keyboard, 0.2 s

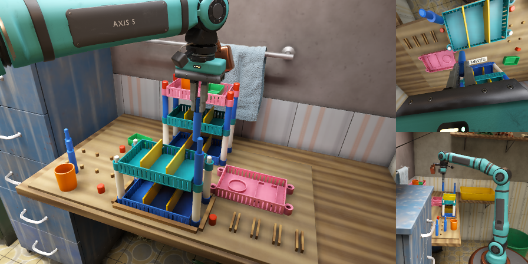R 13 261 609, 0 100 1, -94 0 33, 11. Camera 563, 2 48 88, 100 -5 0

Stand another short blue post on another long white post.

> d17 f9 s15 x11
